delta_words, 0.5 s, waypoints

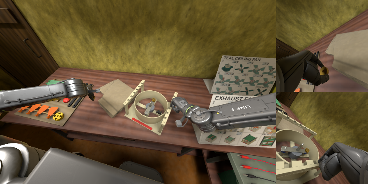R 193 469 303, -9 94 34, -24 -35 91, 0, tips 18 37 68, 14 43 105, 5 37 63, -9 34 55, -19 32 50. L -277 466 369, -1 100 0, 32 1 -95, 12, tips 13 -21 104, 13 -54 105, 5 -38 52, -9 -35 47, -18 -35 43. Base. Head 14 49. Camera 1416, 0 75 66, 100 0 0

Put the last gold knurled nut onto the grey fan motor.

R down 8 away 2 tipnear 1t500500501i499506501m500500500r500500501l500500501 L right 150 up 41 near 20 cw 17 close 12t501489497i502511497m500500500r500500500l500500500 B500500500
